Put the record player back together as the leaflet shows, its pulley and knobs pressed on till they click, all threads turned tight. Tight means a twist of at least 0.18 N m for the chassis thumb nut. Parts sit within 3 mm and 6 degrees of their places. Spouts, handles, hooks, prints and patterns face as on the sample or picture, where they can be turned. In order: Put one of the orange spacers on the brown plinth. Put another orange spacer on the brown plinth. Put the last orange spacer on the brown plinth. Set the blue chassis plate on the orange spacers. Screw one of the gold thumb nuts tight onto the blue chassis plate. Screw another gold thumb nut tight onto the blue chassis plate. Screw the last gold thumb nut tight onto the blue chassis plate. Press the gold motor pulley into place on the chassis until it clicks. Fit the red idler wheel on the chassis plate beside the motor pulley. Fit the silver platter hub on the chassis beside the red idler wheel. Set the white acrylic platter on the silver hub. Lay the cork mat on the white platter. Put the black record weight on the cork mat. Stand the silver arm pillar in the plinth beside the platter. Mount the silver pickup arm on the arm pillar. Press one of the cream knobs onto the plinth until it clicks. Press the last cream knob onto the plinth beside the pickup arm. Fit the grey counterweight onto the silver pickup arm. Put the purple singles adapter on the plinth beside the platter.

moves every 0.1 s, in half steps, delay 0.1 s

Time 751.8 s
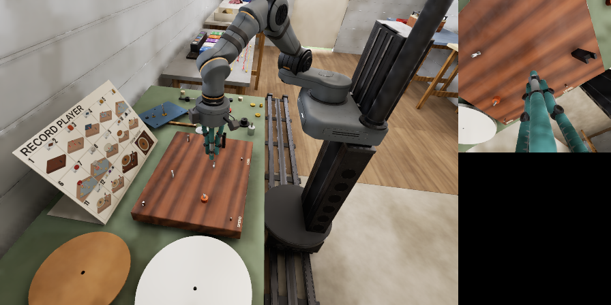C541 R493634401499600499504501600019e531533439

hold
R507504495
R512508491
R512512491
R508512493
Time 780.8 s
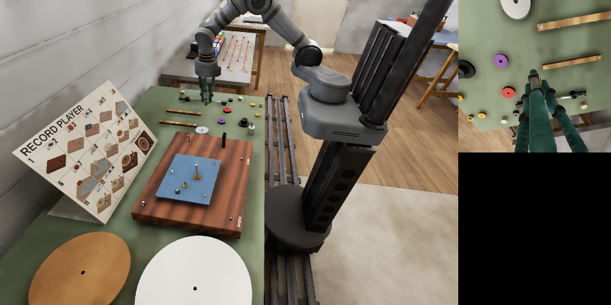C541 R481641501500600500411500454025e530533497

R479488392498480501500
R481486392500480500500
R481486392500478500500
R479486392498480501500
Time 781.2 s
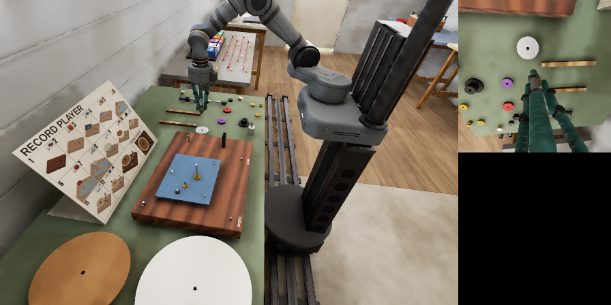C541 R477638477500600500420500441025e527532484

R479488392498480501500
R481488392500480500500e485512437
R481486392500480500500
R481488392500480500500
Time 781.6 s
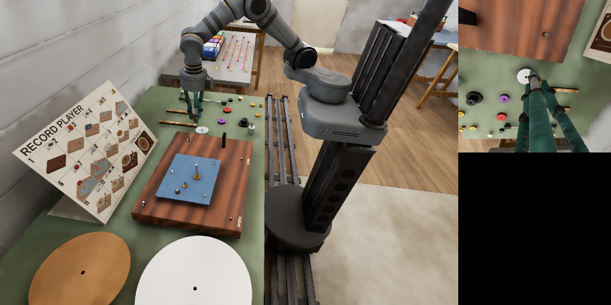C541 R474635457500600500428500431025e524533473

R479490392498480501500
R481494390498480501500
R481498396501480502500
R485500418501484502500
